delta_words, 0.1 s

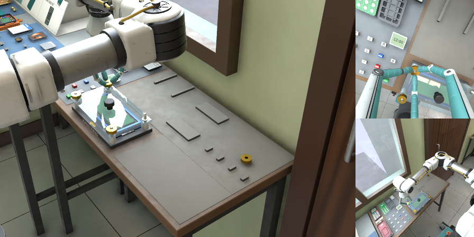R -197 717 1166, 0 100 0, 49 0 -87, 15, tips 0 -13 198, 12 7 198, -13 7 199. Base. Camera 782, 0 59 81, 100 -1 0

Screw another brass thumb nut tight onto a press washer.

R down 9 cw 9 close 15t500507498i489494496m512493496 B500500500
